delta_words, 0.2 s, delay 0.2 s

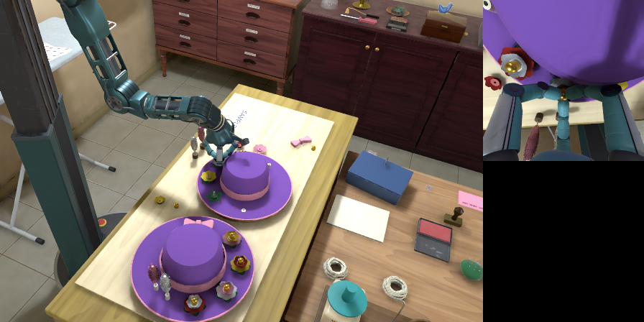R -25 943 1027, 0 100 0, -86 0 -51, 10, tips 0 -13 134, 11 6 135, -12 7 135. Base. Camera 1001, 4 68 74, 100 -5 0

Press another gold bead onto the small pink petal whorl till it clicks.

R up 4 tipaway 0 close 10t500504498i493496496m507496496 B500500500
